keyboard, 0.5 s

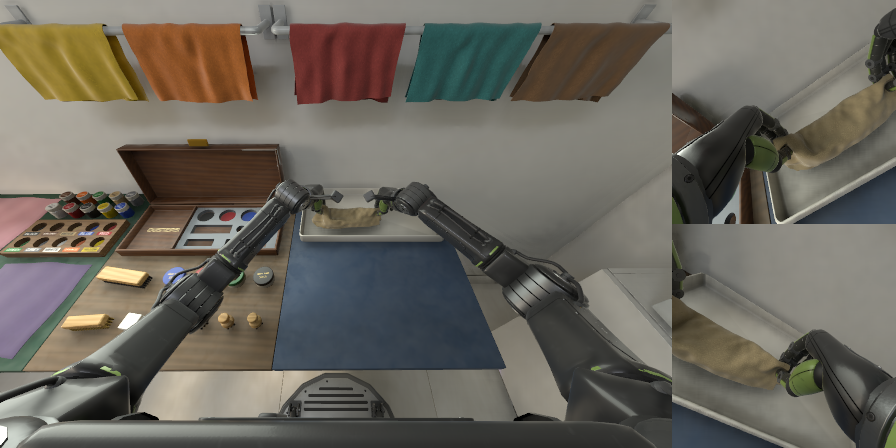R 144 542 525, -14 98 12, 0 -12 99, 0, tips 16 44 121, 20 59 125, 4 58 124, -12 55 122, -28 57 109. L -50 528 522, 15 98 14, -9 15 -98, 0, tips 16 -42 122, 21 -58 125, 4 -55 124, -13 -52 121, -27 -54 109. Base. Head 0 49. Camera 1405, 0 75 66, 100 0 0

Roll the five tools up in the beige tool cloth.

R> a1 f12 s12 L> f13 s12
